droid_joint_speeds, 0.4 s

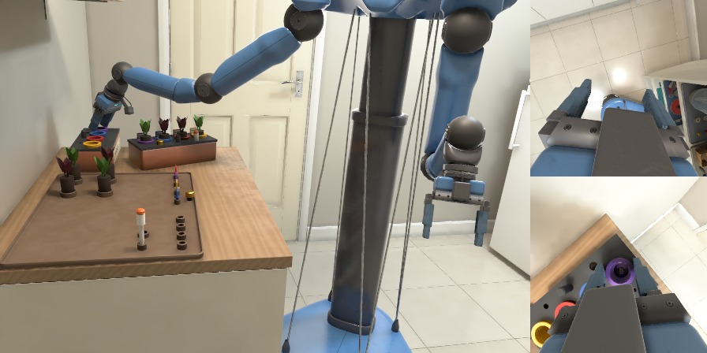R joints 84 47 53 0 -70 0, 152 -933 98, 5 -50 -86, -99 -10 0, 52. L joints 10 -10 136 0 -104 0, 410 273 77, 37 7 -93, 17 -99 -1, 94. Torso joints 687. Base. Camera 1378 248 495, -87 -37 -33, -41 91 5

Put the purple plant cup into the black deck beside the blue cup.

[0.00, -0.01, 0.01, 0.00, 0.00, 0.00, 0.29, 0.00, 0.00, 0.00, 0.00, 0.00, 0.00, 0.00, 0.000, 0.000, 0.000, 0.000]
